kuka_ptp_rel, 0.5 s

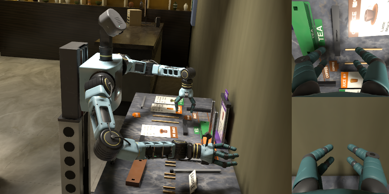R joints 27 58 -48 99 137 34 15, 649 -324 162, 100 -2 -3, -2 -100 1, 33, tips 18 -25 130, 19 25 131, -19 25 131, -19 -25 131. L joints 59 58 -59 103 76 -98 38, 471 281 111, -1 -1 -100, -100 2 1, 70, tips 19 43 131, 19 -43 132, -19 -43 131, -19 43 131. Torso joints 632. Base. Camera 368 -1430 782, -7 94 -34, 99 10 5

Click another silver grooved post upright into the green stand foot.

R: PTP_REL {A1 0.07, A2 -0.09, A3 -0.03, A4 -0.14, A5 0.01, A6 -0.06, A7 -0.03}
R: GRIP(33.4)
L: PTP_REL {A1 -1.90, A2 4.04, A3 1.45, A4 5.87, A5 1.29, A6 1.45, A7 2.65}
L: GRIP(70.9)
